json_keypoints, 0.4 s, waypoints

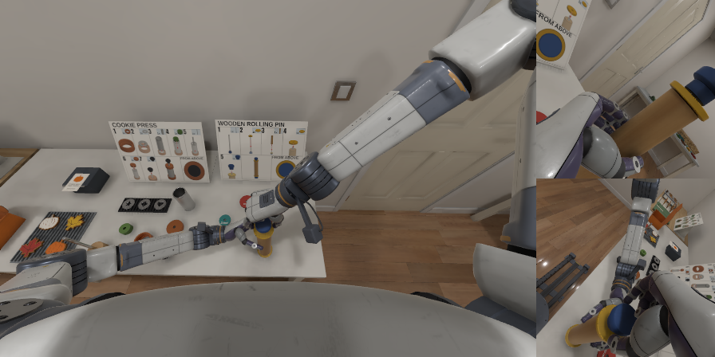R 302 12 299, 0 -1 -100, -6 100 -1, 31, tips 16 15 124, 15 78 125, 6 43 74, -10 40 66, -21 39 60. L 309 11 162, -50 -86 -4, -86 50 -2, 40, tips 15 -16 124, 20 -71 126, 5 -71 124, -12 -72 121, -27 -68 109. Base. Head 0 54. Camera 122 -2 767, 58 0 -81, 0 -100 0
{"right": {"points": [301.9, 13.2, 419.3, 303.1, -13.5, 299.6, 300.3, 37.6, 299.1], "thumb": [15.5, 14.6, 124.3], "index": [15.2, 78.4, 125.0], "middle": [6.3, 43.2, 73.9], "ring": [-9.7, 40.4, 65.6], "little": [-21.5, 39.3, 59.6]}, "left": {"points": [369.4, 114.5, 166.7, 283.0, 26.1, 161.4, 335.1, -4.4, 162.7], "thumb": [15.3, -15.7, 124.3], "index": [20.2, -70.9, 125.6], "middle": [4.6, -71.3, 124.4], "ring": [-12.0, -71.8, 120.7], "little": [-27.4, -67.8, 108.9]}, "base": [0.0, 0.0, 0.000], "head": [-0.002, 0.949]}

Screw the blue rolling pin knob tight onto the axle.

{"right": {"points": [303.0, 14.1, 420.2, 322.8, -2.3, 300.2, 282.2, 29.5, 300.2], "thumb": [15.6, 14.6, 124.3], "index": [15.3, 78.5, 125.0], "middle": [6.3, 43.3, 73.5], "ring": [-9.7, 40.2, 65.1], "little": [-21.2, 39.3, 59.7]}, "left": {"points": [369.2, 116.1, 163.1, 289.2, 24.0, 157.6, 328.9, 0.9, 158.3], "thumb": [13.4, -47.8, 115.5], "index": [19.6, -54.9, 121.4], "middle": [4.6, -61.5, 120.7], "ring": [-11.7, -67.0, 119.5], "little": [-26.8, -66.1, 108.7]}, "base": [0.1, -0.1, 0.000]}
